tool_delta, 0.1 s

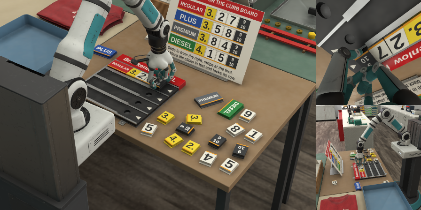R 8 1239 1676, 3 100 5, 60 -6 80, 50, tips 0 -37 149, -20 7 93, 18 25 148, -18 25 147, 13 4 121. Base. Camera 1280, 0 63 78, 100 0 0

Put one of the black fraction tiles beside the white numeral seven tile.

R500499502500500500485t500515495i500500500m499490497r501490497l502500498
